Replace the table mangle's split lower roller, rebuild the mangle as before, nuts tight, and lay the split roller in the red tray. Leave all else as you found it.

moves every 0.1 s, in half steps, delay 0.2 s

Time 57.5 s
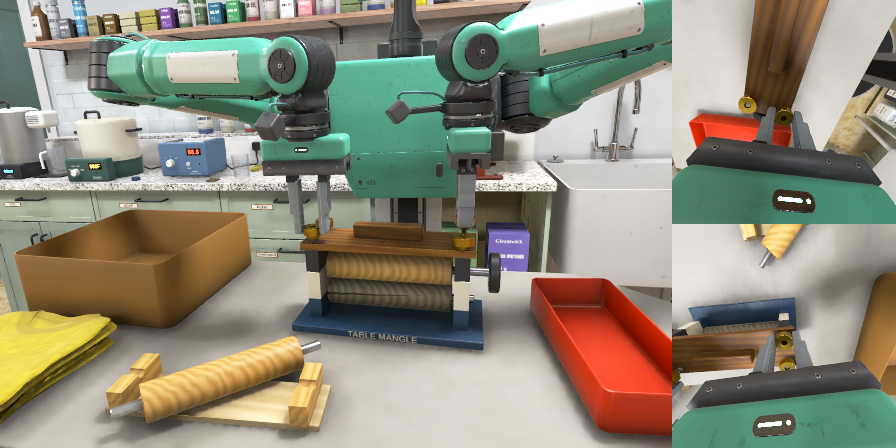C517 R489550402500600499400500507025e411490453 L542548403500600500518500598025e633479417

R499496504502388499500e501512496
R499494504500426500500
R499490504
R499490503500496500500
hold
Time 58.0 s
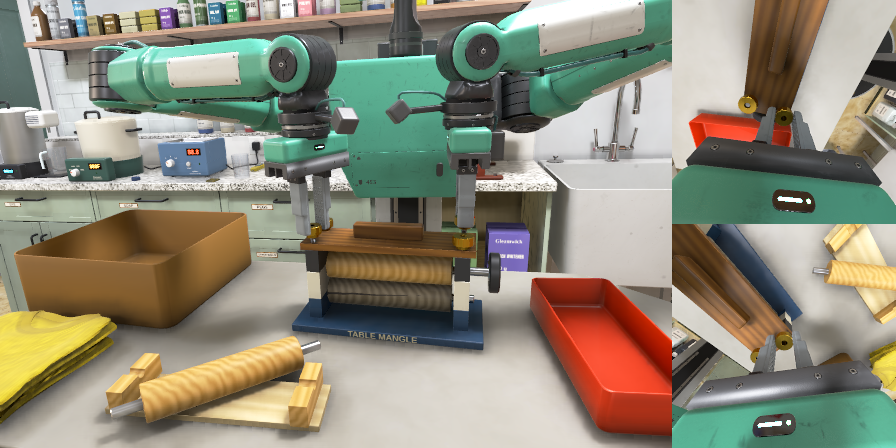C517 R489549402500600500431500428025e410493452 L542548403500600500518500598025e633479417

hold
hold
R499502504
R499506504501500502511
hold
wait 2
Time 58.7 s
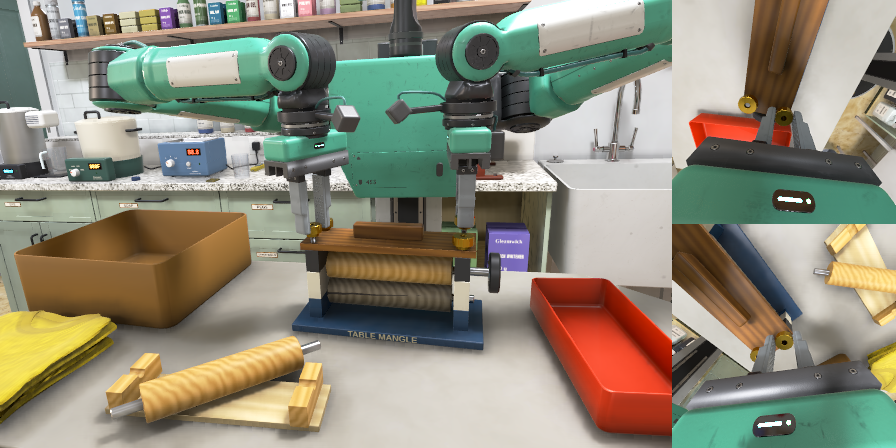C517 R489549403500600500432500427036e410493452 L542548403500600500518500598025e633479417

R501498502500510500500
R501498502498550501500
R501498502498594501500
R501498502501618502500e504484501
R501498502501622502500
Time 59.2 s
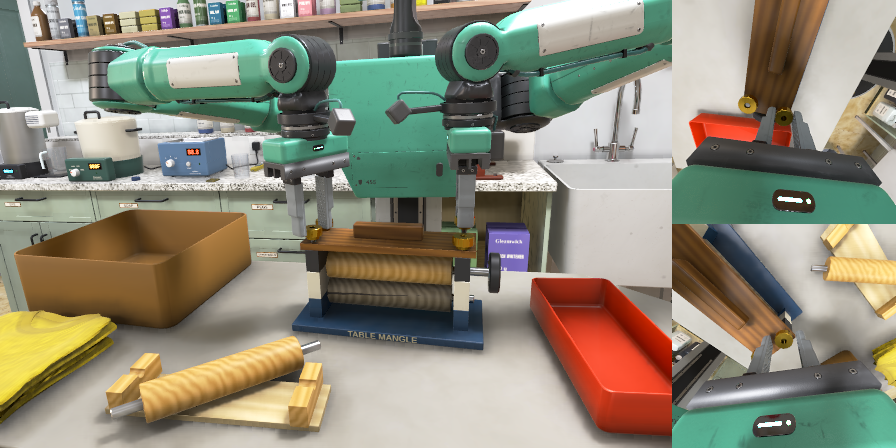C517 R489549403500600499416499445036e410493452 L542548403500600500518500598025e633479417

R501498502500620500500
R501500502500620500500e503482503
R501498502500624500500
R503498503501624502500
R501498504501622502500
